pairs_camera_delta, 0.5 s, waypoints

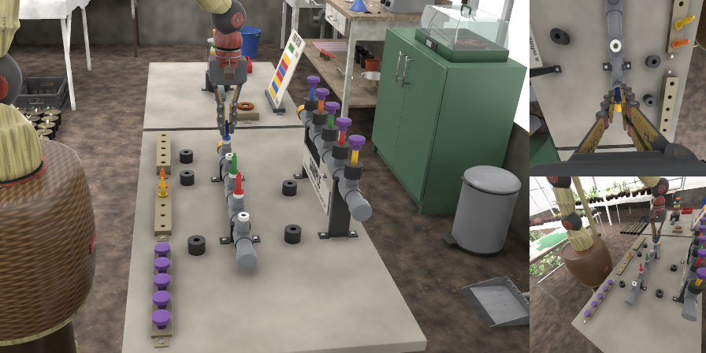R -98 -130 1471, -5 89 46, -99 3 -15, 10. Camera 697, 4 -89 -46

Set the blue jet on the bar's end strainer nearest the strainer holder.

position x=+0 y=+4 z=+2 grip=+16
